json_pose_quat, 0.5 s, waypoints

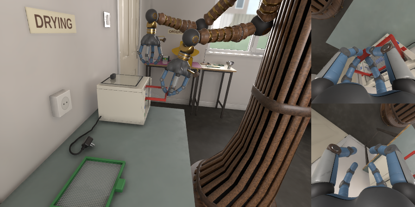R 652 -177 252, 0 0 -100, 0 100 0, 60, tips 0 -39 179, 40 0 179, 0 40 179, -40 0 179. L 450 129 157, 25 3 -97, -14 99 0, 33, tips 0 25 177, 14 0 176, 0 -27 178, -23 0 177. Base. Camera 332 1003 450, 20 -90 -39, -97 -24 6
{"right": {"position": [0.652, -0.177, 0.252], "rotation": [0.001, 0.000, -1.000, -0.001], "gripper": 0.060, "thumb": [0.000, -0.039, 0.179], "index": [0.040, 0.000, 0.179], "middle": [0.000, 0.040, 0.179], "ring": [-0.040, 0.000, 0.179]}, "left": {"position": [0.450, 0.129, 0.157], "rotation": [0.128, -0.068, 0.989, 0.009], "gripper": 0.033, "thumb": [0.000, 0.025, 0.177], "index": [0.014, 0.000, 0.176], "middle": [0.000, -0.027, 0.178], "ring": [-0.023, 0.000, 0.177]}, "base": [0.000, 0.000, 0.000]}

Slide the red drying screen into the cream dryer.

{"right": {"position": [0.653, -0.177, 0.252], "rotation": [0.001, 0.000, -1.000, 0.000]}, "left": {"position": [0.507, 0.137, 0.156], "rotation": [0.132, -0.067, 0.989, 0.007], "gripper": 0.018, "thumb": [0.000, -0.007, 0.155], "index": [-0.023, 0.001, 0.148], "middle": [0.007, 0.019, 0.141], "ring": [0.014, -0.002, 0.149]}}
